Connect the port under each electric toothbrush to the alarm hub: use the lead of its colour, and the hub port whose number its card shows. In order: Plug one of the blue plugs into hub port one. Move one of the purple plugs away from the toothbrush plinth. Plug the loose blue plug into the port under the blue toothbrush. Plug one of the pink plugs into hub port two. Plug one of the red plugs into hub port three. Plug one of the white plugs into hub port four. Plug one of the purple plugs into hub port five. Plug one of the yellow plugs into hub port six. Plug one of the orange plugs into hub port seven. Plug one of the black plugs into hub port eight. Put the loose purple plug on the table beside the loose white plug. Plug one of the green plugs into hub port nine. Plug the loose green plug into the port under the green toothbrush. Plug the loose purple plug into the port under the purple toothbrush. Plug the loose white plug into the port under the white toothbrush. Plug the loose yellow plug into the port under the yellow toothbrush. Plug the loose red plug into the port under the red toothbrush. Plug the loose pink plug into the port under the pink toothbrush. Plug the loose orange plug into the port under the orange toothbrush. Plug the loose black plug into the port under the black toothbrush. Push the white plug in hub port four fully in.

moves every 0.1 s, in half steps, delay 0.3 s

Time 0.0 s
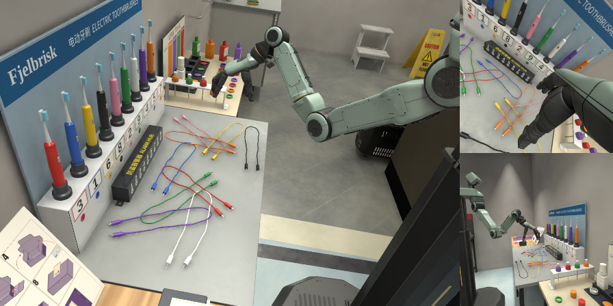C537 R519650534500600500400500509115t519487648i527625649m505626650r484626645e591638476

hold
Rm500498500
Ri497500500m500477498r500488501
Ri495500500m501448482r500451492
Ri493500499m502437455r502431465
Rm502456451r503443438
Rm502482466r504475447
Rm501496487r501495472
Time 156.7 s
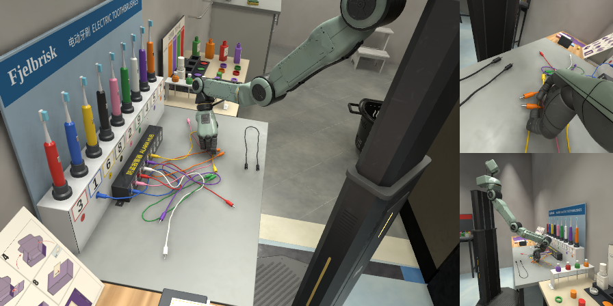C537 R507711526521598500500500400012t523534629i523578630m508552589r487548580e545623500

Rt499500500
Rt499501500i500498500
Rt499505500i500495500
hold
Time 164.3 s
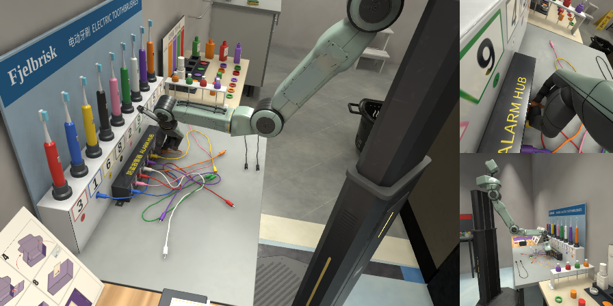C537 R454708512471594482540529587000t521541629i525567631m508554575r487551567e543632469

R488500503501508506500t505526484i504476483m500500501
R486500501501510504500t506526483i503476483
R484500504500510502500t507527483m500500499
R483498504500506502500r500500499
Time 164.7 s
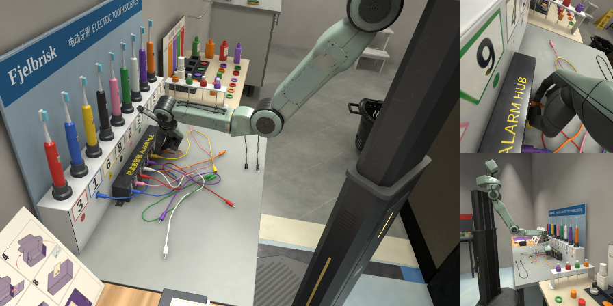C537 R454708512470594483541529586000t521542629i527566630m508554576r487551568e543632469

R481498505i505475483
R481498505
hold
hold
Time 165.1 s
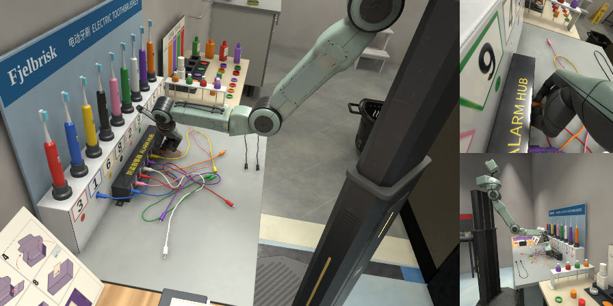C537 R453709512468593485546529584000t519543628i525567630m508554576r486551568e541631469

hold
R481496505500492502500
R477494508500486502500
R477494506500490500500
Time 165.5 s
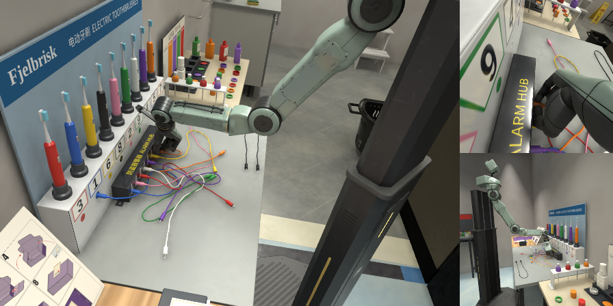C537 R452709512467593485546529584000t518544628i525567630m508554576r487551567e541631469

hold
hold
R488496503500498502500t507520489i504480488
R492496502t502507497i501493497
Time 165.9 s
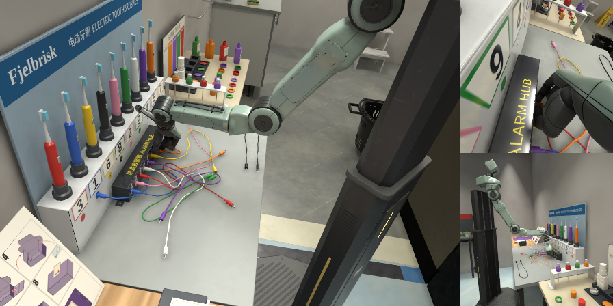C537 R451708512469593483541529586000t517544628i525567630m508554576r487551567e541631470

R494496501500496502500t500499500i500499500
R496498501500492500500i500500499
R498500500500488500500i500500499
R502500500500488500500t501499499i500501499
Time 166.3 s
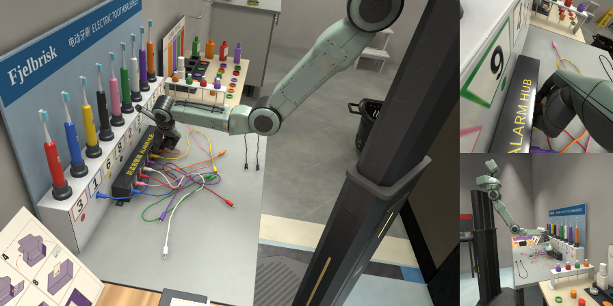C537 R451708512468593483540529587000t517543628i525567631m508554576r487551567e542631470

R502500500500492500500t501497500i500502500
R502500500t502493500i499508500m500499504r500499503
Rt503492501i499511500m500500507r500497507
Rt503496501i499507500m500500507r500497508
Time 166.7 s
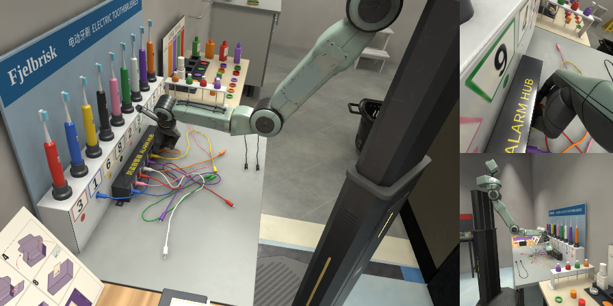C537 R451708512469593481533530590001t517541628i524569630m508554576r487551567e543632470

Rt503499500m500500507r500499507
R502494500m500499506r500500505
R506484501m500499505
R518470500t502500500r500500502
